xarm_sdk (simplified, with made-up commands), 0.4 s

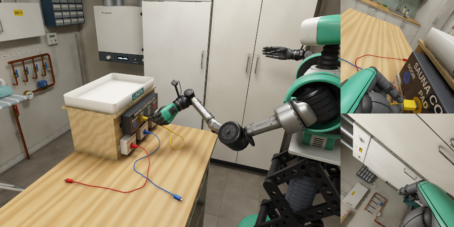R 306 -506 1283, 85 53 -1, 53 -85 -2, 96, tips 15 -12 123, 21 106 124, 4 106 125, -13 107 122, -28 104 102. L 669 239 1033, 83 22 -51, 29 -96 6, 0, tips 11 -40 124, 17 -54 126, 6 -45 63, -10 -42 56, -22 -42 51. Base. Camera 67 1062 1540, 46 -78 -43, -86 -52 1
right.set_servo_cartesian([306.5, -506.3, 1283.4, -130.0, -88.8, -17.8])
right.set_gripper_position(850)
right.move_thumb(14.9, -12.0, 123.1)
right.move_index(21.1, 105.7, 124.2)
right.move_middle(3.9, 106.3, 125.3)
right.move_ring(-12.5, 106.7, 121.6)
right.move_little(-28.1, 104.4, 102.2)
left.set_servo_cartesian([668.9, 239.1, 1033.4, 173.7, -58.9, 22.3])
left.set_gripper_position(0)
left.move_thumb(11.2, -39.9, 123.8)
left.move_index(17.0, -53.7, 126.3)
left.move_middle(6.4, -44.9, 62.9)
left.move_ring(-9.7, -42.0, 56.2)
left.move_little(-22.0, -41.8, 51.0)
base.move(0.0, 0.0, 0.0)

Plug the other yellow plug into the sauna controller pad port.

right.set_servo_cartesian([311.2, -506.0, 1282.3, -133.4, -88.5, -14.4])
left.set_servo_cartesian([684.1, 239.1, 1031.4, 173.6, -59.1, 21.9])
left.move_thumb(17.2, -59.9, 116.0)
left.move_index(20.2, -30.4, 116.1)
left.move_middle(6.4, -45.0, 62.9)
left.move_ring(-9.8, -41.7, 56.2)
left.move_little(-21.7, -41.8, 51.0)
base.move(0.1, -0.1, 0.0)
